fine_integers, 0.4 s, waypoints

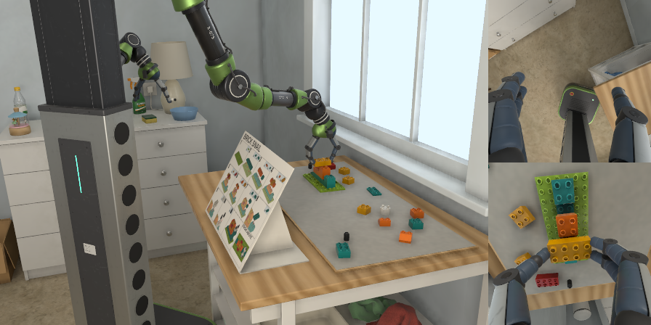R 542 -492 96, -4 5 -100, -62 78 6, 57, tips 0 -37 145, 12 38 146, -12 38 146. L 476 221 306, 19 10 -98, 19 -98 -6, 126, tips 0 75 145, 12 -74 147, -12 -74 147. Base. Camera -1102 -1009 634, 85 44 -30, 45 -89 -4
54151,-49235,9605,10305,-29407,-881,5738,0,-3657,14466,1151,3789,14643,-1152,3793,14642,47566,22067,30568,-30348,-2810,-3009,12610,0,7515,14545,1151,-7409,14653,-1152,-7410,14653,0,0,0

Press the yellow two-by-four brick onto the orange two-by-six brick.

53932,-49336,8058,10310,-29342,-829,4209,0,-1095,13808,1152,1538,14236,-1152,1543,14188,47587,22066,30555,-30357,-2812,-3006,12610,0,7519,14542,1152,-7410,14652,-1152,-7410,14652,-3,2,3
